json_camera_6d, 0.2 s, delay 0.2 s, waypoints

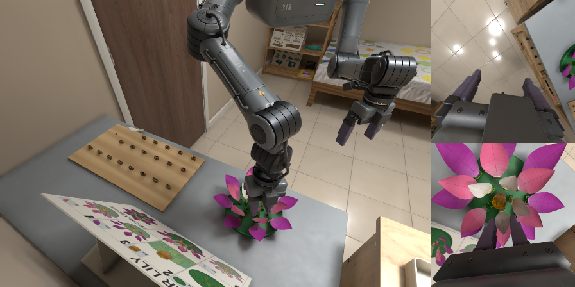R 125 181 593, 2 77 64, 98 -13 13, 31. L 430 -20 651, 2 74 67, -96 19 -19, 94. Base. Camera 1421, -2 -74 -67
{"right": {"position": [0.125, 0.181, 0.593], "rotation": [-0.183, -0.625, 0.758, 0.983, -0.135, 0.127], "gripper": 0.031}, "left": {"position": [0.430, -0.020, 0.651], "rotation": [0.266, 0.645, -0.717, -0.964, 0.191, -0.185], "gripper": 0.094}, "base": [0.000, 0.000, 0.000]}

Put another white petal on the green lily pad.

{"right": {"position": [0.125, 0.181, 0.593], "rotation": [-0.184, -0.625, 0.758, 0.983, -0.135, 0.127], "gripper": 0.035}, "left": {"position": [0.430, -0.020, 0.651], "rotation": [0.266, 0.645, -0.717, -0.964, 0.191, -0.185], "gripper": 0.094}, "base": [0.000, 0.000, 0.000]}
